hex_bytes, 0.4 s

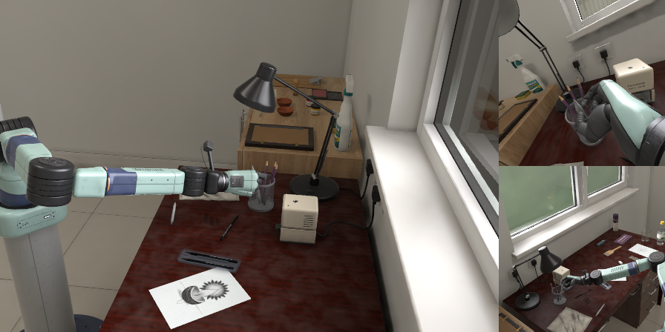R 44 760 1363, 36 44 82, 93 -17 -32, 3, tips 18 33 107, 18 57 108, 6 45 63, -10 43 56, -22 42 51. Camera 1620, 2 47 88, 100 -3 0

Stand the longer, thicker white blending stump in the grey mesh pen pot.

8048027FE800800800D7080179C80E7F18948058007F783E8027E98287FB7ED82E
